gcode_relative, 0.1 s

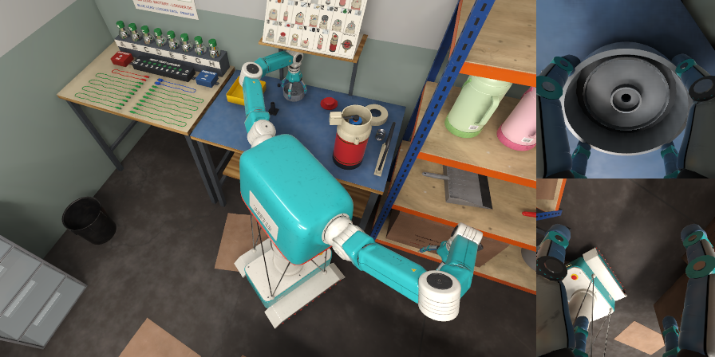R 336 -499 822, 0 -1 -100, -95 -30 1, 126, tips 0 -72 124, 72 0 123, 0 73 123, -73 0 123. L 475 599 798, -1 0 -100, 84 54 -1, 112, tips 0 63 124, 62 0 124, 0 -63 124, -64 0 124. Base. Camera -360 -549 2019, 27 50 -82, 83 -55 -6

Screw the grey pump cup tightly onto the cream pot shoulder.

T2 G91 G1 X-6.4 Y-8.9 Z2.2 A0.0 B0.0 C0.0 S97.9
